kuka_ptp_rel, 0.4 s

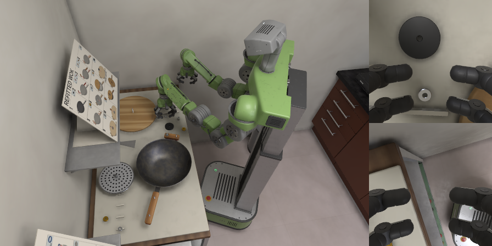R joints 15 -18 85 53 52 -152 -147, 477 -347 121, 4 -19 -98, -98 -19 0, 36, tips 18 -26 131, 18 26 130, -18 26 131, -18 -26 130. L joints -32 25 52 24 49 -143 -66, 531 -48 64, -8 18 -98, 88 47 2, 35, tips 18 26 131, 18 -25 130, -18 -25 130, -18 25 130. Torso joints 675. Base. Camera 133 952 1327, 16 -61 -78, -96 -29 2

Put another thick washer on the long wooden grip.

R: PTP_REL {A1 -0.03, A2 -0.10, A3 0.09, A4 0.03, A5 0.01, A6 -0.03, A7 0.06}
R: GRIP(36.5)
L: PTP_REL {A1 -0.89, A2 2.43, A3 -3.46, A4 -0.28, A5 -1.09, A6 1.81, A7 -1.93}
L: GRIP(35.8)
